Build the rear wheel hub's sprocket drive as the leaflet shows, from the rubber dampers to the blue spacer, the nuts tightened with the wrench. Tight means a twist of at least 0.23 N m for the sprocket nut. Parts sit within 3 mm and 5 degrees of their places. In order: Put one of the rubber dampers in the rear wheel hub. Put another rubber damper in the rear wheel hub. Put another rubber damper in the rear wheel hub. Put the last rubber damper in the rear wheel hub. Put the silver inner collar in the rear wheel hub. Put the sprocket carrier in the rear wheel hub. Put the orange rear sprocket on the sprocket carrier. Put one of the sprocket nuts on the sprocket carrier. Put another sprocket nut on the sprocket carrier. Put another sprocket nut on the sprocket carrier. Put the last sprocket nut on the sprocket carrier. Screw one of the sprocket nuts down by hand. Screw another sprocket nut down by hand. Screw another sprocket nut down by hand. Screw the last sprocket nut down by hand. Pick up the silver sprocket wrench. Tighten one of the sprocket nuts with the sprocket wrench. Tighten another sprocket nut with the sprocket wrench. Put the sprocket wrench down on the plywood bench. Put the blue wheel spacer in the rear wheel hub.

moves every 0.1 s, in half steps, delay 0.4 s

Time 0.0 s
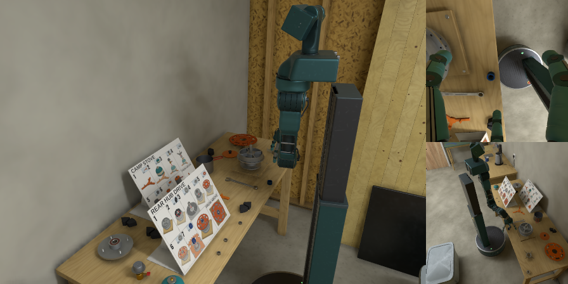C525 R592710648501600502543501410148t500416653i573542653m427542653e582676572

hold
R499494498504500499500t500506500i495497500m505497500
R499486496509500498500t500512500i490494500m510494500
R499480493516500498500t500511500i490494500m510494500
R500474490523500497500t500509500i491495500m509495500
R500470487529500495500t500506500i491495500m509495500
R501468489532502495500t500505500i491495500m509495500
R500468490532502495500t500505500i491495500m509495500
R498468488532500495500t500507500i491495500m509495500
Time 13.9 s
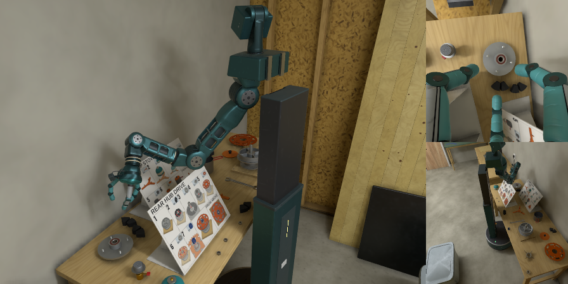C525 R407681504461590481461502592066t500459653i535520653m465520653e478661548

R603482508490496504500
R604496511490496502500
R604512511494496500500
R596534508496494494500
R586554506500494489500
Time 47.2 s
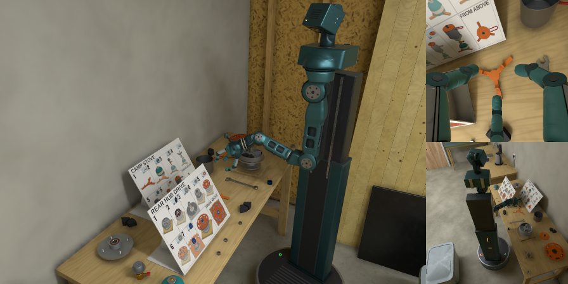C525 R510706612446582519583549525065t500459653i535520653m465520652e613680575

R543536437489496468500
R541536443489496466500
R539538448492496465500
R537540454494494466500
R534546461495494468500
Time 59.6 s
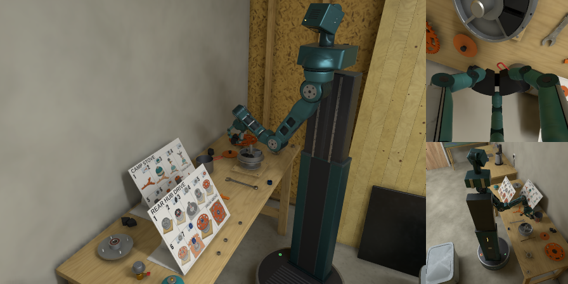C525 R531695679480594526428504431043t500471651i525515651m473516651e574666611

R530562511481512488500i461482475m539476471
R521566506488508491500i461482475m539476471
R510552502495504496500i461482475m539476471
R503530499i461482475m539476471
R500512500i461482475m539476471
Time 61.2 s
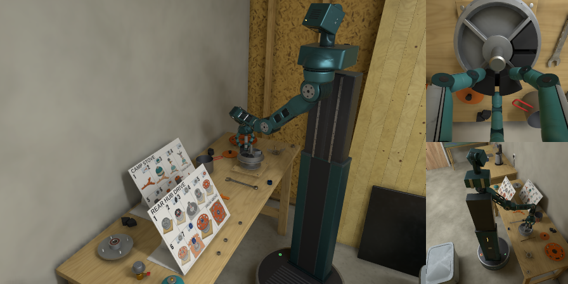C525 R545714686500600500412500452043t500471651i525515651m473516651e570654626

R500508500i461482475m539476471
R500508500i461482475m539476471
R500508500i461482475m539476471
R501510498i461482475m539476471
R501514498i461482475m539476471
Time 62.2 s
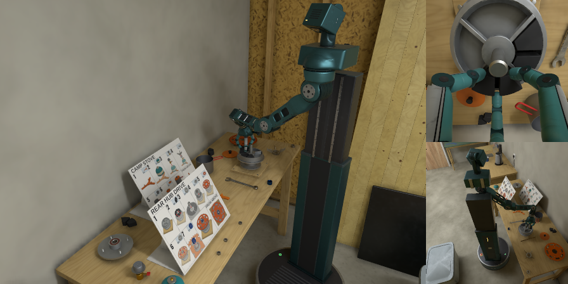C525 R544717686500600501412501453043t500471650i525515651m473516651e569653626

Ri461482475m539476471
Ri461482475m539476471
R502498501i461482476m540476471
R503492499t499528487i461482476m540476471
R501490498i461482476m539476471
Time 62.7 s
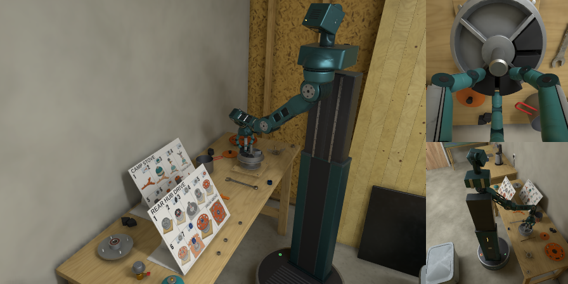C525 R544717686500600500412500453043t500471651i525515651m473516651e570653626

R500492500t499529487i461482476m539476471
Rt499529487i461483476m539476471
Rt499529487i461483476m539476471
Rt499529486i461483476m539476471
R498500499496494500500t499528487i462483477m539476472
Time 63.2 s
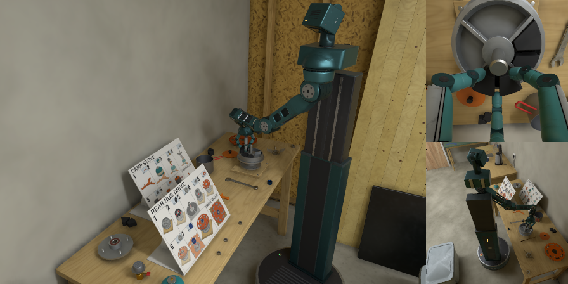C525 R545716686500600500412500453043t500471651i525515651m473516651e570654626

R496502499491484501500t499528487i462483477m539477472
R496504499491484501500t499528487i462483477m538477472
R498508499496492499500t499527487i462484477m538477472
R500508500t499527487i462484477m538477472
R501508498t499527487i462484477m538477473
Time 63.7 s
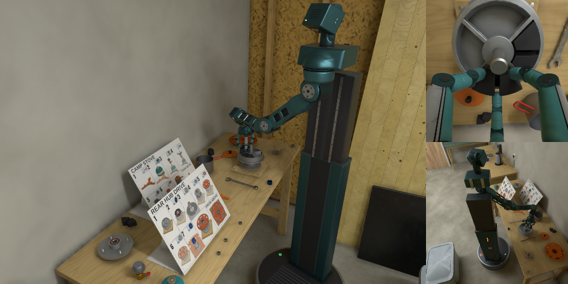C525 R544716686500600497415498448043t500471651i525515651m473516651e570653627

R501512498t499528487i462483477m538477473
R500514500t499528487i462483477m538477473
R499500502t499528487i462483477m538477473
Rt499528487i461483476m538477473
Rt499528487i461483477m538477473
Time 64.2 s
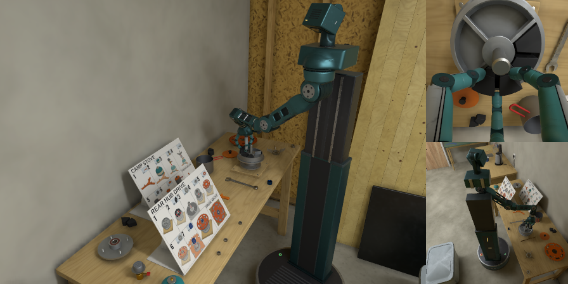C525 R544717686500600496417498445043t500471651i526515651m473515651e569652627

Rt499528487i461483476m538477473
Rt499528487i461483476m538477473
Rt499528487i461483476m538477473
R500498500t499528487i462483477m538477473
R498492499t499528487i462483477m538477473
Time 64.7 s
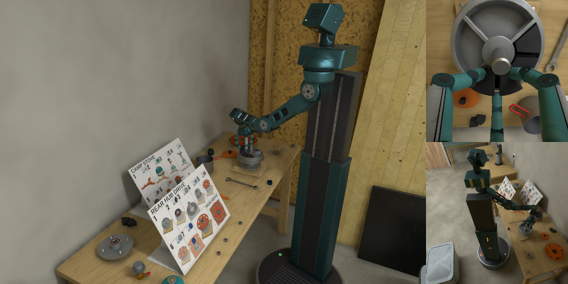C525 R544717686501600495417498445043t500471651i526515651m473515650e569652627

R500490500t499528487i462483477m538477473
R501492498t499528487i462483477m538477473
Rt499527487i462483477m538477473
Rt499527487i462483477m538477473
Rt499527487i462483477m538477473
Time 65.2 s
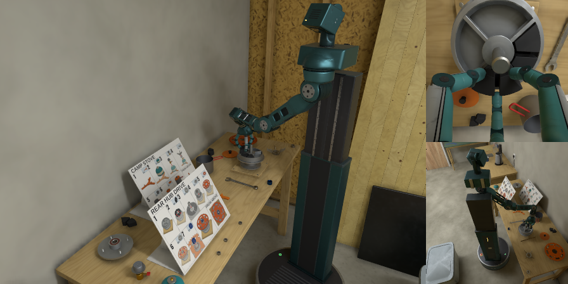C525 R544716686501600495417498445043t500471651i526515651m473515651e570653627

Rt499528487i462483477m538477473
Rt499528487i462483477m538477473
R500500500t499528487i462483477m538477473
R500502500t499528487i462483477m538477473
R500506500497500501500t499528487i462483477m538477473
R500508500t499528487i462483477m538477473
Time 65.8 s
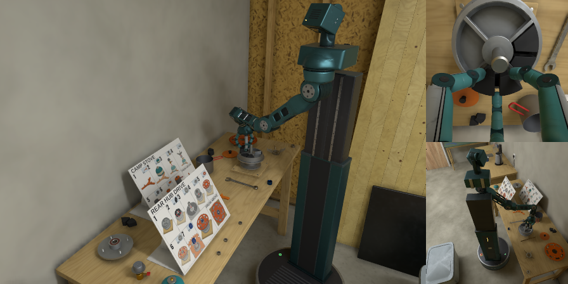C525 R544715686501600495417498445043t500471651i526515651m473515651e570653627

R502508501500500500500t499527487i462483477m538477473
R500508500t499527487i462483477m538477473
R500510500t499527487i462483476m538477473
R499512502t499528487i462483476m538477473
R499500502t499528487i461483476m538477473
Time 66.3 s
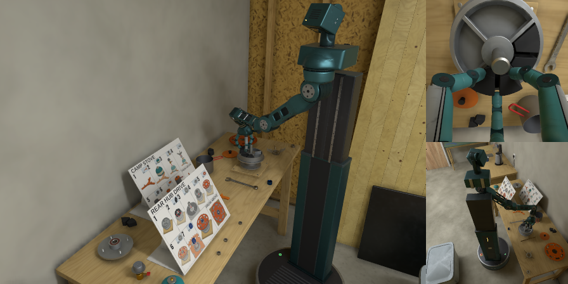C525 R544717686500600494417497445043t500471651i526515651m473515650e569652627

Rt499528487i461483476m538477473
Rt499528487i461483476m538477473
Rt499528487i461483476m538477473
Rt499528487i461483476m538477473
Rt499528487i461483476m538477473
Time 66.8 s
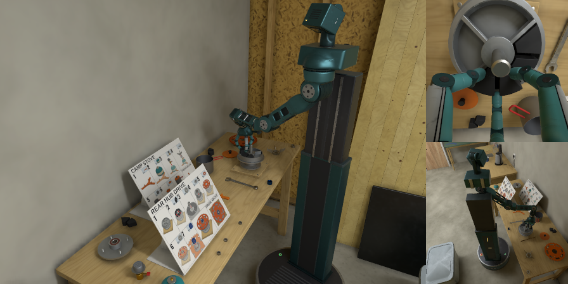C525 R544717686501600494417497445043t500471651i526515651m473515651e569652627

R499498502t499528487i462483476m538477473
R499492502t499528487i462483476m538477473
R500486500t499528487i462483476m538477473
Rt499528487i462484476m538477473
Rt499528487i462484477m538477474
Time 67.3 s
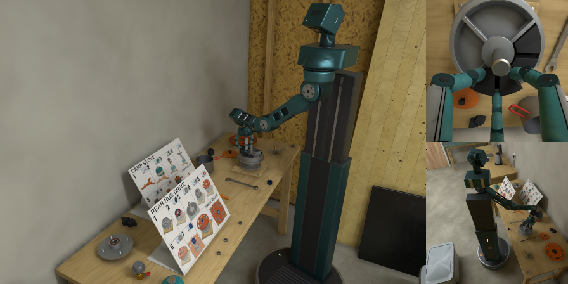C525 R544717686500600494417497445043t500471651i526515651m473515651e569652628

Rt499528487i462484477m538477474
R500500500t499528487i462484476m538477473
R498500499500496500500t499527487i462484476m538477473
R497502497498486499500t499527487i462484477m538477474
R498504495496480499500t499527487i462484477m538477473
R500506496t499528487i462484477m538477473
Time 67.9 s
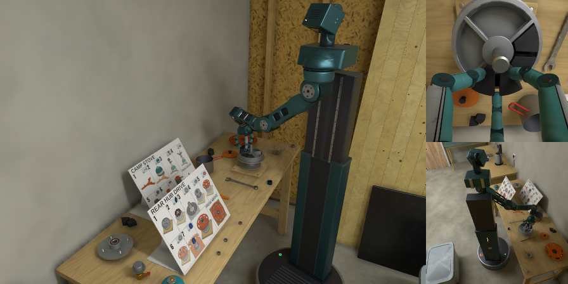C525 R544715686500600494417497445043t500471651i526515651m473515651e570652627

R501506498500496500500t499528487i462484476m538477473
R501508498t499527487i462484476m538477473
R500508500t499527487i462484477m538477474
R500508500t499528487i462484477m538477473
R500510500t499528487i462484477m538477473
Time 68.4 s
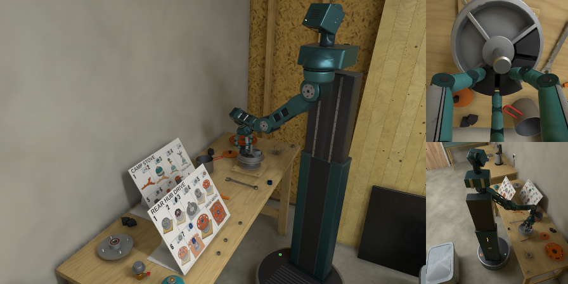C525 R544717685502600493423497436043t500471651i526515651m473515651e570653626

R500500500t499528487i462484477m538477473
Rt499528487i462484477m538477473
Rt499528487i462484477m538477473
Rt499528487i462484477m538477473
Rt499528487i462484477m538477473
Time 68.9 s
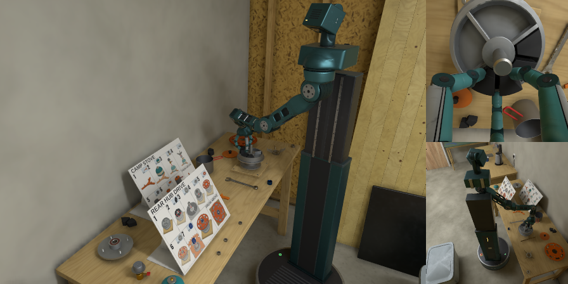C525 R544717685502600493423497436043t500471651i525515651m473516651e570653626

Rt499528487i462484477m538476473
Rt499528487i462484477m538476473
R500496500t499528487i462484477m538476473
R500490500t499528487i462484477m538476473
R500488500t499528487i462484477m538476473
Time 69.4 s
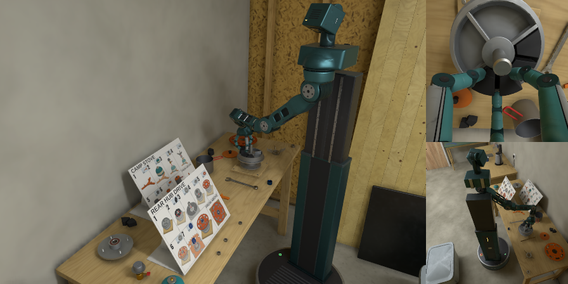C525 R544717685502600493423497436043t500471651i525515651m473516651e570653626

Rt499528487i462484477m538476473
Rt499528487i462484478m538476473
Rt499528487i462484478m538476473
Rt499528487i462484478m538476473
R501502503501506498500t499528487i462484477m538476473
R502502505500514496500t499528487i462484477m538477473
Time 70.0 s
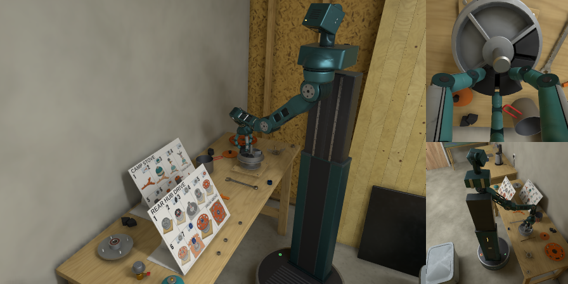C525 R544716685502600493423497436043t500471651i525515651m473516651e570654626

R502504505500514496500t499528487i462484477m538477473
R501506503t499528487i462484478m538477473
R500508500t499528487i462484478m538477473
R500508500i462484477m538477473
R500508500t499528487i462484478m538477474
R500508500t499528487i462484478m538477474
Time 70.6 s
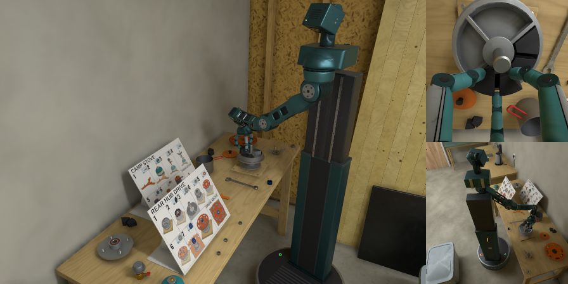C525 R544716686504600493418499443043t500471651i525515651m473515651e568650629

Rt499528487i462484478m538477474
Rt499528487i462484478m538477474
Rt499528487i462484478m538477474
Rt499528487i462484478m538477474
Rt499528487i462484478m538477474
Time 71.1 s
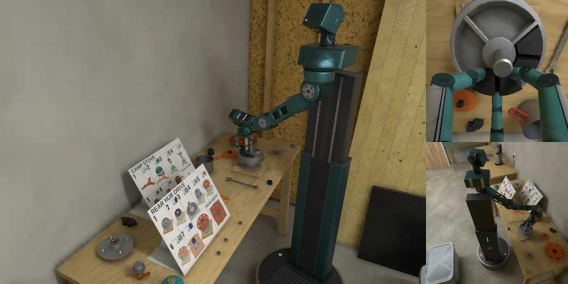C525 R544719686504600493418499443043t500471651i526515651m473515651e568650629

Rt499527487i463484478m538477474
Rt499519493i474489488m527483486
Rt500505499i493497498m507496498
Rt500499500i501500500m499500500
Rt500499500
Rt500498500i501501500m499500500
Rt500498500i501501500m499501500
Rt500496500i502501500m497502500
Ri502501500
Rm497502500
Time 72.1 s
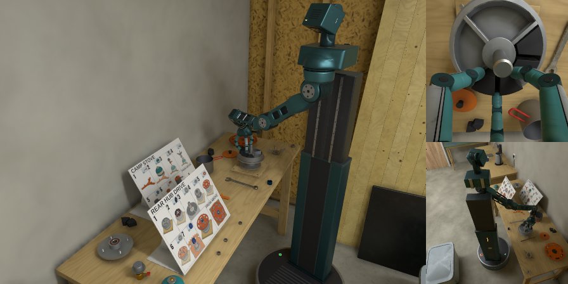C525 R544718686503600493418499443048t500468652i528516652m471517651e568650629

Ri502501500
Rm501500500
hold
hold
hold
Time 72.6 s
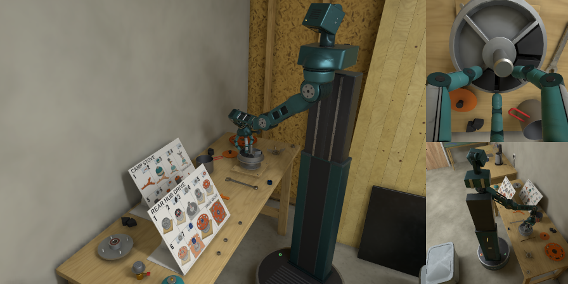C525 R544718686503600493418499443056t500464652i531518652m468518651e568650629

hold
hold
R498502499
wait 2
R501490498
R501480498
R500472500t500499500i501501500m499500500
R500466500t500496500i503502500m497502501
R500454500t500495500i504502500m496502501
